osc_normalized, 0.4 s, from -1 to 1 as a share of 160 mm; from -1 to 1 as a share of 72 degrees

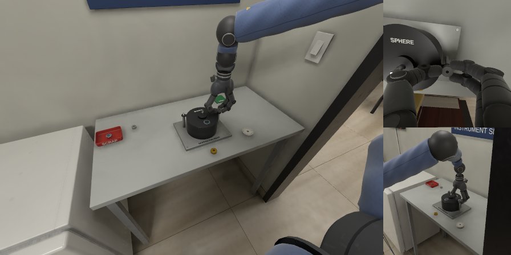R 713 -303 102, 0 0 -100, 20 -98 0, 13, tips 0 -21 158, 15 14 160, -15 16 160. Base. Head -13 43. Camera 137 -26 569, 71 -17 -68, -23 -97 0

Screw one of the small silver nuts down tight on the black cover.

[0.009, -0.002, 0.003, -0.001, -0.007, -0.570, 1.00, 0.000, 0.009, -0.003, 0.000, -0.016, -0.003, 0.000, -0.013, -0.001, 0.000, 0.000, 0.000, 0.000, 0.000]
